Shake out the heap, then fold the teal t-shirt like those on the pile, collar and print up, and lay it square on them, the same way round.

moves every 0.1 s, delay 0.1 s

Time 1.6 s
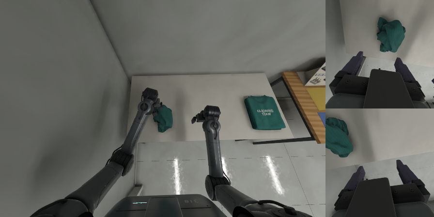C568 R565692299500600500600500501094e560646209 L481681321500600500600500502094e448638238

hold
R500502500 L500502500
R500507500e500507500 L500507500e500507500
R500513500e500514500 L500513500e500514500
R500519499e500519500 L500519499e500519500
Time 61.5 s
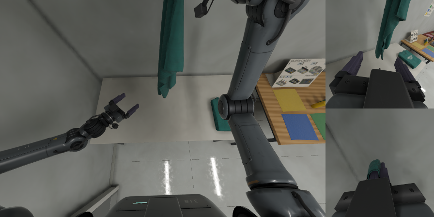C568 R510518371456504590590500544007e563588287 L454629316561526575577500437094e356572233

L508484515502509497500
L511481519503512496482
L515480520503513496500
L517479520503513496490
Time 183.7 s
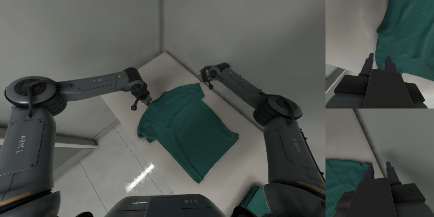C568 R576664384523577560578449536037e595586280 L469666327505600507580500440036e410565286

R500481500e498479501 L500482500e501480500
R500486500e497483501 L500487500e502484500
hold
R500500499 L500499500
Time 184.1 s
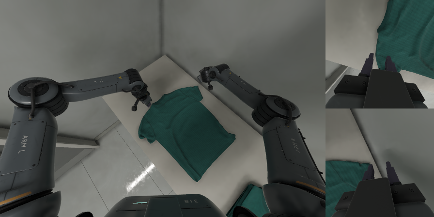C568 R576666384523577560578449536037e595586280 L469668327505600507580500440036e411566286

hold
hold
hold
R498500490498498500500 L496500493500502500500
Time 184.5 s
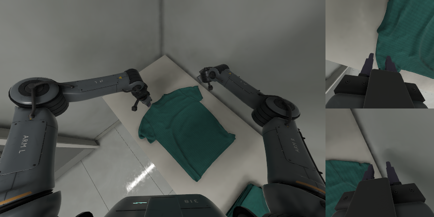C568 R576666384523577560578449536037e595586280 L469668327505600507580500440036e411565286

R496501477496495500500 L491500484500505500500
R495503464494491500500 L486501475500507499500
R493503456492488500500 L484502469500509499503
R492503452491487501500 L482502467500510499500
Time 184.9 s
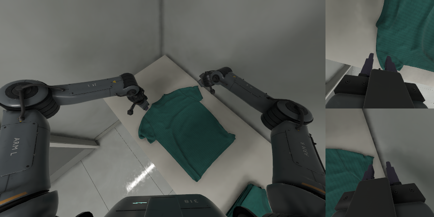C568 R574667372517581557574451547037e602585276 L465668319506600507575500434036e404565284

R492503451491487501500e527491483 L482501467500510499500e473495486
R492503451491487501500 L481501467500510500500e474494486
R492503451491487501503 L482502467500510500500e475498485
R493503450490487500500 L481502467500510499500e475498483
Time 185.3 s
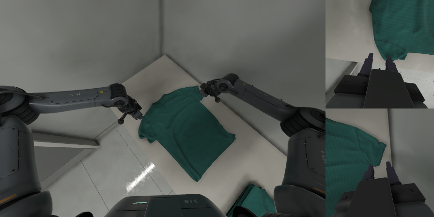C568 R570668351506588548563460566037e614581268 L457669304508599506564500423039e392563278

R493503450490487500500 L481502466500510499500
R492503451491487501500 L481502467500510499500
R492504450491487501504 L482502467500510500503
R492504450490487501500 L482502466500510500500
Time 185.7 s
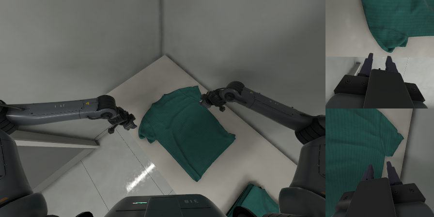C568 R567669329497593536549470582041e622580260 L448670289510599505551499414039e381563270

R493503450490487501500 L482501467500509499500
R493502450491487500500 L482501467500509499500
R493502450491487500500 L482502467500510499500e476507469
R493502450491487501500 L481502467500510500500e476508467
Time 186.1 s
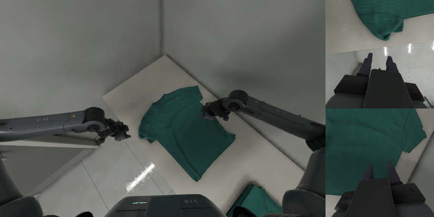C568 R563671307491597522531482593041e627579254 L440670275512599504538499407042e370564259

R494503451491488501503 L481502467500510500500e477508464
R495502455491489500500 L483502470500509499500
R494501460492489500500 L485502473500508499500
R495501470494492501500 L489501480501506500500e488506472
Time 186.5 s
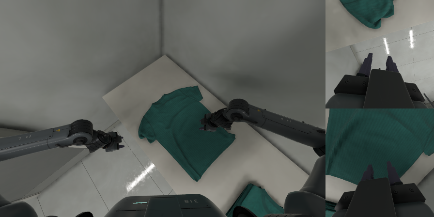C568 R560671286487599507514495599041e630578249 L432671261514599502524499403042e360567244

R498501479496495501500e502498498 L493501486500504500500e492506479
R500501490 L496500493
R499500499500499500500
L500500501
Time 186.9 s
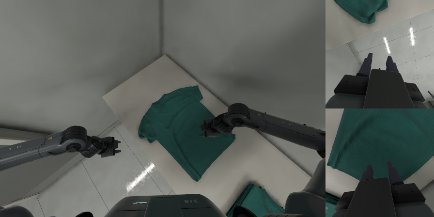C568 R559672279486599501507500600044e631577248 L429671256514599502519499402042e356568235

hold
hold
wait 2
B499502495
B498505485
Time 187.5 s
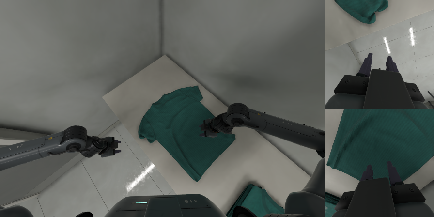C568 R559672279486599501507500600044e631578248 L429671256514599502519499402042e356568235

R500500499 B497508474
B495512464
B494515455
B493518447
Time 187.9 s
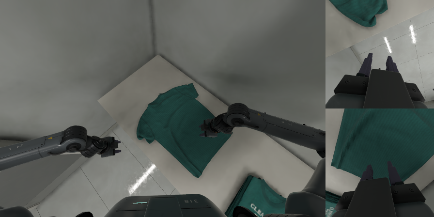C568 R559671279486599502507499600044e631578251 L429671256514599502519499402042e356568233

B492521440
B491523433
B491524428
B491525425
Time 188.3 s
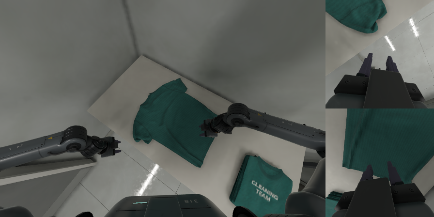C568 R559672279486599501507500600044e631578252 L429671256514599502519499402042e356568232

B491527423
B491527421
B491526422
B491525425
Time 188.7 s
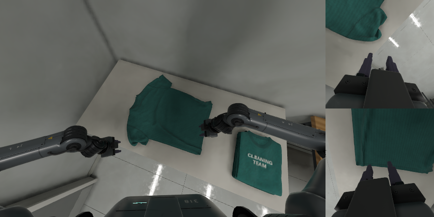C568 R559672279486599501507500600044e631578253 L429671256514599502519499402042e357568231

B491525428
B492523433
B492520439
B493518447
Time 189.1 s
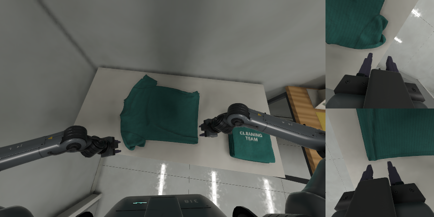C568 R559672278486599501507500600044e631578252 L429671256514599502519499402042e356568232

B494515455
B495512464
B497509474
B498505484
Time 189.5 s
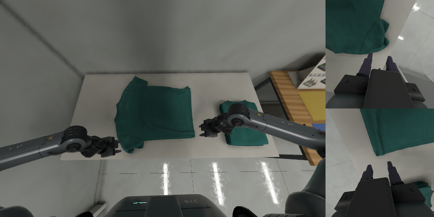C568 R559672279486599502507499600044e631578250 L429671256514599502519499402042e356568234

hold
hold
hold
hold
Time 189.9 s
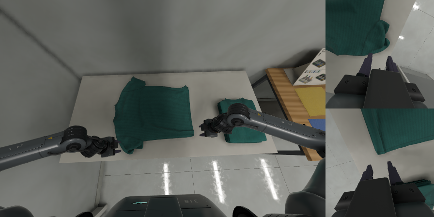C568 R559672279486599501507500600044e631578248 L429671256514599502519499402042e356568235

hold
R500501500 L500501500
R499505500 L501505498500501501500
R498511499500499499500 L503511495500502501503
R497517499500497498500 L505518493500504502500
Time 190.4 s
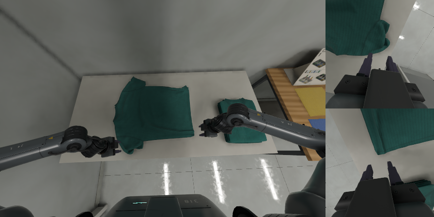C568 R559673279486599501507500600044e631578248 L429672256513599502519499402042e357569236

R495522499500497497503 L506523491500505503500
R495525500500497497500 L507525492500505502500
R495525499500497498500 L507525492500504502500
R495525498500497498500 L506525493500504503500
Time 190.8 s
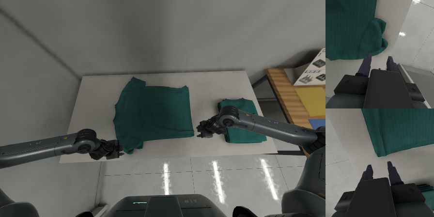C568 R557682278490599501503500600044e627583252 L432681252510599501512500401045e360574242

R495525499500497497500 L507525493500505503500
R494525500500497497500 L507526494500505502500
R494525499500498498500 L507526495500504502500
R493525498e488512507 L508525496
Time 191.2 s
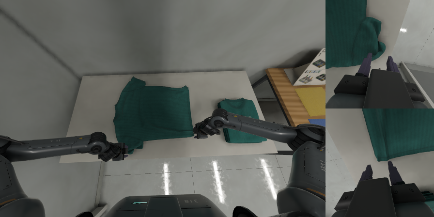C568 R555693278494600500498500600047e621590256 L435693249506600500505500400045e366583249

R493525498 L509525497500501500500
R495524500 L505524499
R498522500 L502521500
R500517500 L501516500e502513494
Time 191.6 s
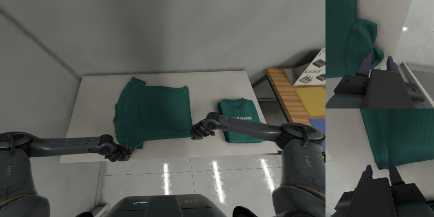C568 R552704278495600500497500600047e617595258 L438704248505600500503500400045e371590252

R500511500 L500511500e500511492
R500505499 L499506499e499505495
R500501500
hold
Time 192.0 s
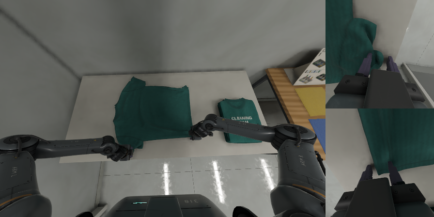C568 R552709277495600500497500600047e615598258 L438709248505600500503500400045e372594251

hold
R500500500
hold
R500501500
R500502500 L500502500
R500502500
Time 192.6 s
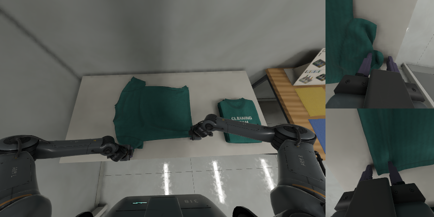C568 R552710278495600500497500600047e615598258 L438709248506600500503500400045e372594250

R500502500 L500501499
R500502500500500500493 L500501499500500500494
hold
hold
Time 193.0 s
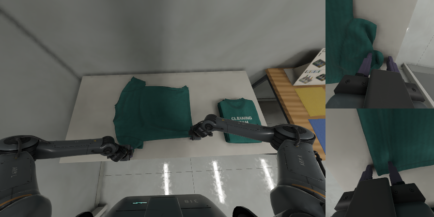C568 R552710278495600500497500600047e615599258 L438709248506600501503501400045e372594250

hold
hold
L499501499
R500502498499499500490 L499501499499500500492
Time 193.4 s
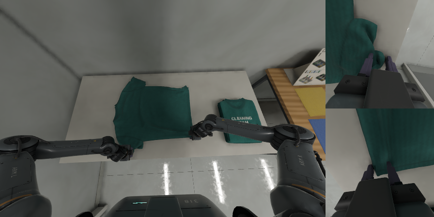C568 R552710278495600500497499600040e615599258 L438709248506600501503501400039e372594250

R500502499499499500492
hold
L500502498
hold
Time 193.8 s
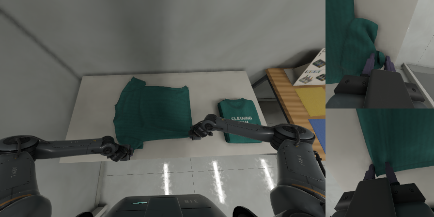C568 R552710278495600500497500600032e615599258 L438709248506600501503500400031e372594250

R500501498
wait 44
R501501499500500500490 L500502498499500501490
R501502499500500500490 L500502498499500501490
R501501499500500500490 L500502498499500500490
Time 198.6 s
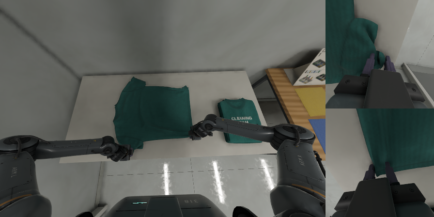C568 R552710278495600500497500600032e615598258 L438709248505600501503501400031e372595250

hold
hold
R500502499
R500502498499500500492 L499502497499500500493
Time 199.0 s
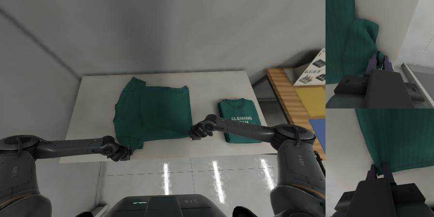C568 R552710278495600500497499600022e615598258 L438709248505600501503501400021e372595250

hold
hold
hold
R501502498500500500494 L500502498500500500494
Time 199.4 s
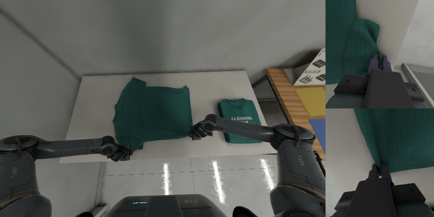C568 R552710278495600500497500600015e615599258 L438709248505600501503500400015e372594250

hold
R501502498499500500495 L499502497
hold
hold
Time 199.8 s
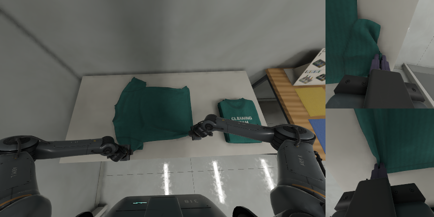C568 R552710278495600500497500600003e615599258 L438709248506600501503501400008e372594250

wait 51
R501499497 L499499497
R501497496 L499497495
R502495495 L499494493499500500495
R503493494 L499492491
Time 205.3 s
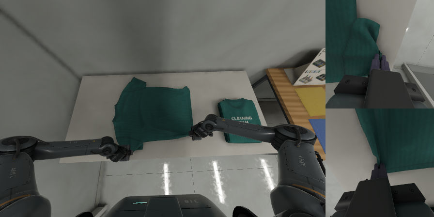C568 R552709277495600500497500600003e615598258 L438709247505600501503501400008e371594249

R503494492 L498492490
R502496490 L498494488
R503497488 L498496487
R503498488 L498497487
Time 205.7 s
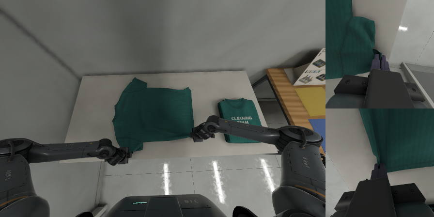C568 R553707274495600500497500600003e618597256 L437705243505600500503500400003e369592247

R502500491 L499499491
R501500495 L499500495
R501500498 L499500498
hold
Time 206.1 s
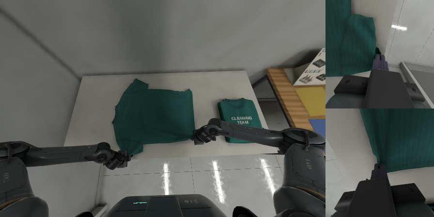C568 R554706270495600500497500600003e620596254 L436705239505600500503500400003e367592245

hold
hold
R500498500 L500495500
R500497500 L500490501
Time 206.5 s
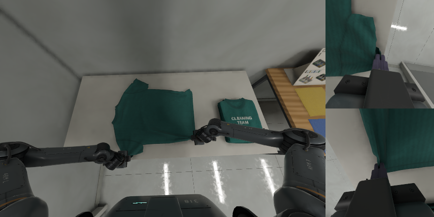C568 R554706270495600500497500600003e620596254 L436704239505600500503500400003e367592244

R500496501 L500487502
R500495501499501500500 L501485503499500500500
R500494501 L500483505
R500494502499500500500 L500481507e500489506
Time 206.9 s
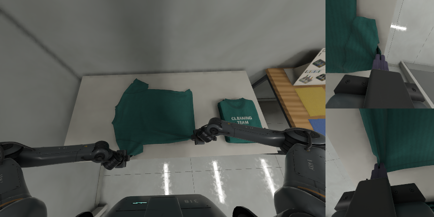C568 R554704270495600499498501600003e620596254 L436698240506600500503499400003e366590244

R500493503498500500500 L500480510
R500493504 L500479514499501501500
R500493505 L500478518
R500493506498501500500 L501478522499500500500
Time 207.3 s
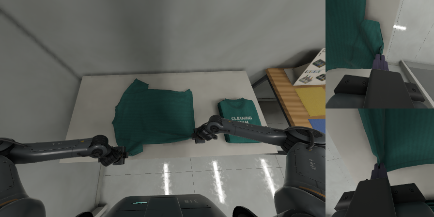C568 R554701271495600497498503600003e620594255 L436689245505600499502499400003e365585247

R500492508 L501479526
R500493510498500499500 L500480530499501500500
R501494510498500499500 L500482534
R500494511 L500483538e507485515
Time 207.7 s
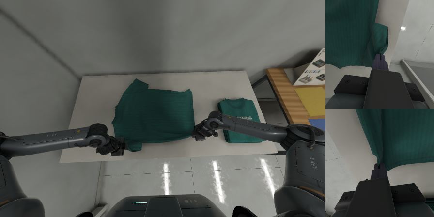C568 R554698275495600495498505600003e619593257 L437680257505600498501498400003e366579251

R500495512499501500500 L501486542499500500500
R500496514498501500500 L501489545
R500497514 L501493547499501500500
R500499514498500500500 L500496547
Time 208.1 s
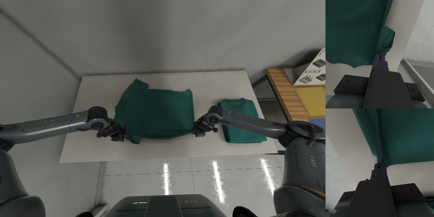C568 R555696281495600493500507600003e618592259 L437674276505600496501496400003e370573257

R500500514 L501500548
R500501515499501500500e492497509 L501503549500500500500e519497521
R500502514498501500500 L501507547499501500500e521498521
R500503513 L500510545e523504520
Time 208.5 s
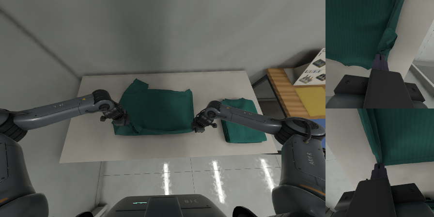C568 R555696287495599490500510600003e615591263 L438674297505600495500495400003e377572266

R500504512499500500500 L500514542e523506518
R500505511498501500500 L500517539500500500500
R500506511 L500519535
R500506509499500500500 L500520532500500500500
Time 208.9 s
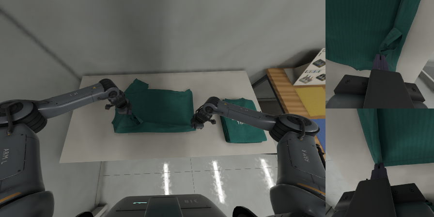C568 R555698292495599488501513599003e612592266 L438681315505600494499494400003e388574274

R500507507499500499500 L500522527499501500500
R500508506498501499500 L500523523
R500508505 L500522519
R500507504499500500500 L500522515
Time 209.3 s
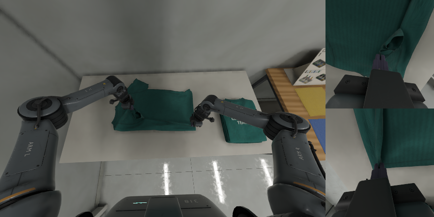C568 R555701295495599485502515599003e608593268 L438691327506600492499492400003e400581279

R500506503499500500500 L500521511
R500506503 L500520509
R500506502499500500500 L500518506499501500500
R500506500 L500517504
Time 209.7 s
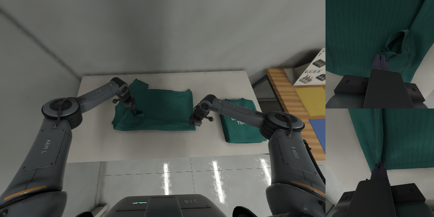C568 R555704297495599484502516599003e606595269 L438700331506600492498492400003e409587281

R500505500499501500500 L500514502
R500504500 L500511500
L500507500
hold
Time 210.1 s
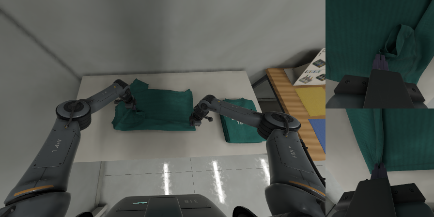C568 R555706297495598483503517599003e604596269 L438705332506599491498491400003e415592282

hold
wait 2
R500500501500500500510 L500499501500500500510
R500500502500500500518 L500499503500500500519
R500499504 L500500504
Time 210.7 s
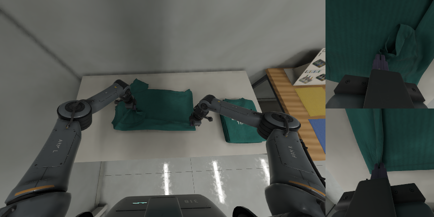C568 R555706297495598483503517599003e604596269 L438706333506599492498492400003e416592282

R500499504500500500522 L500500503500500500523
R500499503 L500499503
R499499503499500500507 L499498504500500500504
R499498504 L500498504
